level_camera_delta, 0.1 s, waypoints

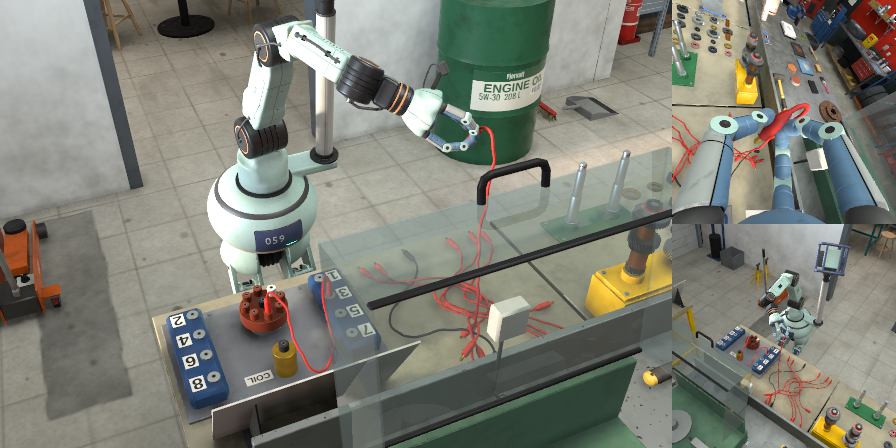R 253 695 1197, 89 45 -10, -11 -1 -99, 8, tips 0 -20 147, 1 5 140, -10 3 143. Base. Camera 1280, -2 60 80, 100 3 0

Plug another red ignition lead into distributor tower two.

R501464494499492488502t500529482i494478487m508485493 B500500500
